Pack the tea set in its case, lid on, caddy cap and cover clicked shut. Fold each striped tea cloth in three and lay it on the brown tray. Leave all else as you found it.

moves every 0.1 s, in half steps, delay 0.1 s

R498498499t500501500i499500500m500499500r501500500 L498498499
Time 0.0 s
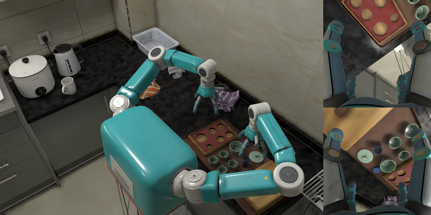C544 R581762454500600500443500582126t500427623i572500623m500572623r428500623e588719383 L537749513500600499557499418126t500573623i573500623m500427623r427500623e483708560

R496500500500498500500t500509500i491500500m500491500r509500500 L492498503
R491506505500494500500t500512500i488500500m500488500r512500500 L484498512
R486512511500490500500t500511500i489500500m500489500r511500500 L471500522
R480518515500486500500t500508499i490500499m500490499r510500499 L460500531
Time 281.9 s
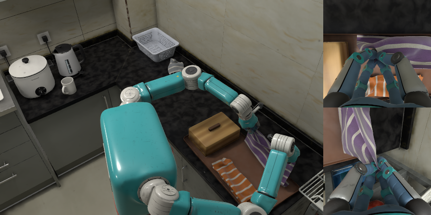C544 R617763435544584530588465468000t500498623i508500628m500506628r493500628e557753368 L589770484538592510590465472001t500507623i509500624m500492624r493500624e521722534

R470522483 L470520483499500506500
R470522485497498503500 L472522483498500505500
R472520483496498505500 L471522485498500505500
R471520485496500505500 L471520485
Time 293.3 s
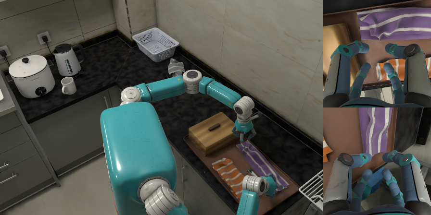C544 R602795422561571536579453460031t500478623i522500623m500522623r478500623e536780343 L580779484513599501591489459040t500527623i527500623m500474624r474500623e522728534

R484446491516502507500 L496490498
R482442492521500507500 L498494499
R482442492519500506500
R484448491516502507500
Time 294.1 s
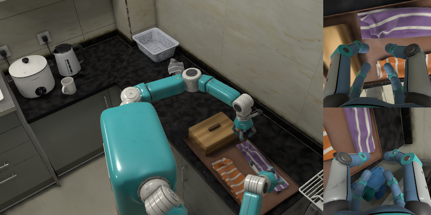C544 R595775419555566552582471450036t500475623i524500623m500525623r475500623e535775337 L580776484514599501590488458040t500527623i527500623m500474624r474500623e521727535

R495486498
hold
hold
hold
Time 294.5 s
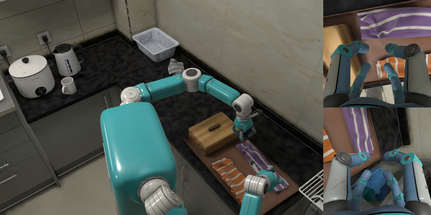C544 R594772419555564554582473449036t500475623i524500623m500525623r475500623e535775336 L580776484514599501590488458040t500527623i527500623m500474624r474500623e521727535

R500506504498500499500 L498504499501498503500t500495500i494500500m500506500r505500500
R502516510495500498500 L499512497501496503500
R503528512491500496500 L502520496502494505500t500495500i494500500m500506500r505500500
R504536515487498494500 L502526496503494508500t500495500i495500499m500504499r505500500
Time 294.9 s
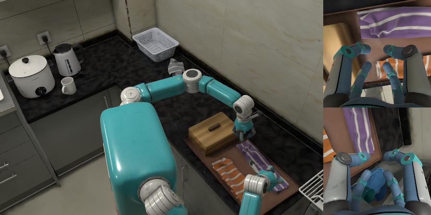C544 R595775420555565552581471450036t500475623i524500623m500525623r475500623e535776337 L580778483512599502591490460032t500523623i522500624m500478624r477500623e522727534

R507546518484498493500 L501536494504492511500t500492497i487500495m500513494r512500495
R507554523482498492500 L502542495504490511500t500498500i498500500m500502500r502500500
R507556525480498491500 L502544495504488511500t500494497i490500496m500511496r510500496
R507554523480498491500 L502544495504488511500t500502501i504500502m500495502r496500502
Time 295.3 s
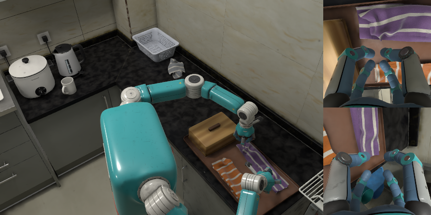C544 R597786424558568544580461455036t500475623i524500623m500525623r475500623e536778341 L580787482504600505594498466019t500517622i515500622m500485622r484500621e523731528

R506548520484498493500 L503538493504490511500
R505542518485500494500 L502530495503492508500t500503502
R503530512489500495500 L500522496504494506500
R502518510493498497500 L499516497503496503500m500499501
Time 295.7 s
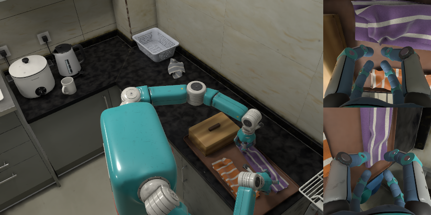C544 R599797428561570536579452461036t500475623i524500623m500525623r475500623e536782347 L581795481496600508596506473023t500518623i517500623m500482623r482500623e524736520

R500508504
L500500500i501500500
hold
hold
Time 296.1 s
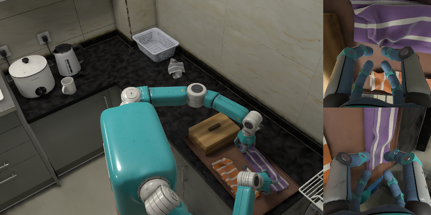C544 R599799429562571535578450463036t500475623i524500623m500525623r475500623e537782349 L581797481495599509596507474024t500518623i518500623m500481623r481500623e525737518

R500502500 L495504498
R502510501 L493512497
R504516502e499500502 L491520496
R505518502 L490524493
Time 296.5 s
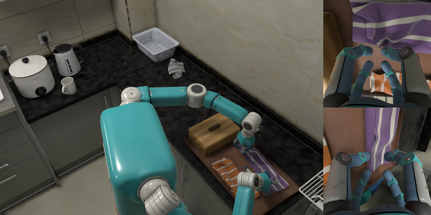C544 R600801430561571535578450463036t500475623i524500623m500525623r475500623e536783349 L580800481495599509596507474024t500518623i519500623m500481623r481500623e524738518

R504514502 L493524495
R501512503 L496520498
R501510503 L497514501
R501506503 L499508502t500496500i496500500m500505500r503500500
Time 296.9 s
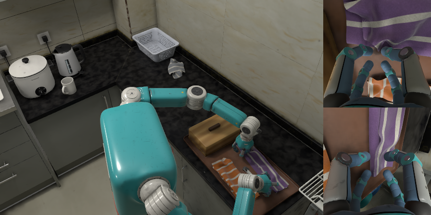C544 R601805430561571535578450463036t500475623i524500623m500525623r475500623e536783349 L579805480495599509596507474024t500518623i519500623m500481623r481500623e524741518

R504502502 L502502501t500495500i495500500r504500500
R505498502 L502498501t500495500m500506500r504500500
R505496504 L502498501t500495500i495500500m500506499r504500500
R507496505 L502498501t500495500i495500500m500506499r504500500
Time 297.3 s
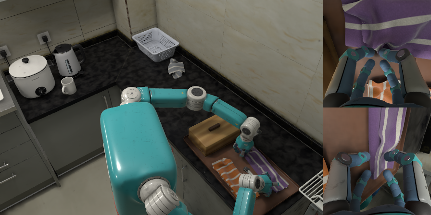C544 R602806431561571535578450463036t500475623i524500623m500525623r475500623e536784350 L580806480495599509596507474014t500513623i515500623m500486624r485500623e524742518

R507496503 L502496501t500495500i495500500m500506500r505500500
R507496505 L501496503t500495500i495500500m500505500r505500500
R507496505 L501496503t500495500i495500500m500505500r505500500
R507498505 L504498502t500494500i494500500m500506500r505500500
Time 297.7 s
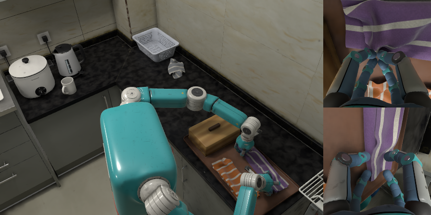C544 R604806432562571535578450463036t500475623i524500623m500525623r475500623e537783351 L580806481495599509596507474003t500509624i510500624m500492623r489500623e524742517

R505498504 L502498501t500493499i493500499m500507502r505500500
R505498504 L500496500t500492499i491500501m500508501r506500500
R507496505 Lt500497498i489500500m500508499r508500501
R507496503 Lr510500500
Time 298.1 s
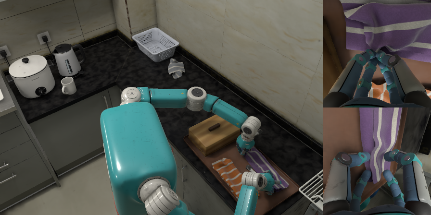C544 R606806433561571535578450463036t500475623i524500623m500525623r475500623e538783353 L581806481495599509596507474000t500506626i510500628m500494628r491500625e524742517

R504496502 Lt500494497i489500496r511500498
Lt500479488i470500480m500529482r527500479
Lt500468476i455500458m500546459r540500457
Lt500463464i449500437m500552438r544500438
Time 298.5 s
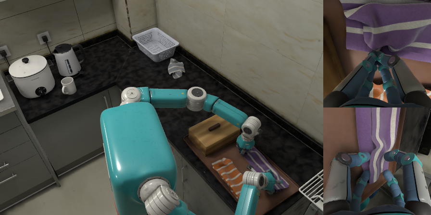C544 R607806433561571535578450463036t500475623i524500623m500525623r475500623e538783354 L581806481495599509596507474000t500504624i506500628m500495628r493500627e524742517

Li450500439r544500442
Lt500466466m500551439r544500444
Lt500466467
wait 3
L497494503
L495490507
L491488511500502500500
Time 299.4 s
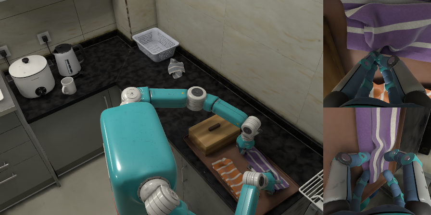C544 R607806433561571535578450463036t500475623i524500623m500525623r475500623e538783354 L581806481495599509596507474000t500502623i505500627m500495627r494500625e524742517

L487488514499506502500
L484494517499510502500
L484496517499514502500t500498499i493500497m500507497r505500497
L486498518499516502500t500500499i496500495m500503495r504500497
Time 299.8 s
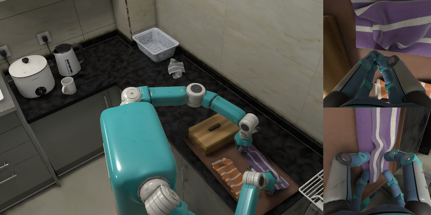C544 R607806433561571535578450463036t500475623i524500623m500525623r475500623e538783354 L578804485495599509595508468000t500502623i506500627m500495627r494500625e524741522

L486500518499514502500t500501499i497500496m500502495r503500498
L486502516500508500500t500497497i491500493m500507493r509500495
L487504514500504500500t500492494i483500489m500516489r516500490
L491504511500502500500t500495497i488500493m500511493r512500493
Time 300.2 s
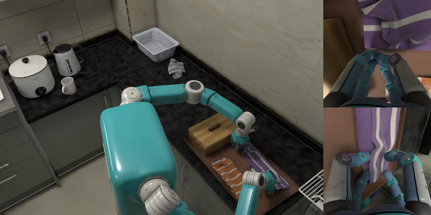C544 R607806433561571535578450463036t500475623i524500623m500525623r475500623e538783354 L576805488495599509591508460000t500504623i508500626m500493625r492500626e523741528

L495504507t500497498i491500495m500508495r508500495
L497500503
Li492500496r508500496
Lr508500496
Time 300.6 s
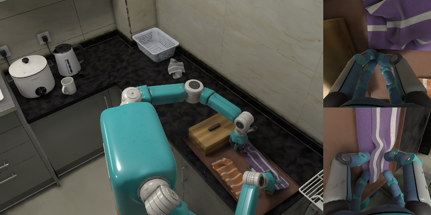C544 R607806433561571535578450463036t500475623i524500623m500525623r475500623e538783354 L575806490495599509591508460000t500503622i508500626m500493624r492500625e522742531

Lt500497498
hold
L504492502498498499500
L508488501498494499500t500498499r507500496
L514482502499492497500
L519480502497490497500i492500496
